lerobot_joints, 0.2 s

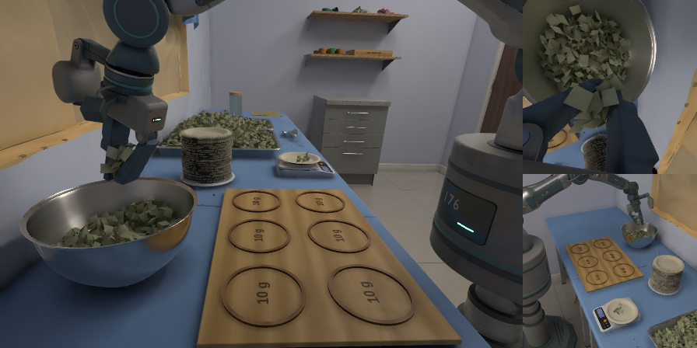R joints -8 62 55 -15 48 134, 829 60 174, 29 -16 -94, 84 -43 34, 12. Torso joints 221. Base. Camera 617 531 342, -6 -94 -33, -100 5 3
{"j1.pos": -7.9, "j2.pos": 61.5, "j3.pos": 55.3, "j4.pos": -15.5, "j5.pos": 48.0, "j6.pos": 134.3, "grip.pos": 13, "t1.pos": 220.7, "forward.pos": 0.0, "left.pos": 0.0, "turn_left.pos": 0.0}

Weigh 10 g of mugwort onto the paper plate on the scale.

{"j1.pos": -7.8, "j2.pos": 61.5, "j3.pos": 55.3, "j4.pos": -15.5, "j5.pos": 48.0, "j6.pos": 134.2, "grip.pos": 13, "t1.pos": 220.6, "forward.pos": 0.1, "left.pos": -0.2, "turn_left.pos": 0.0}
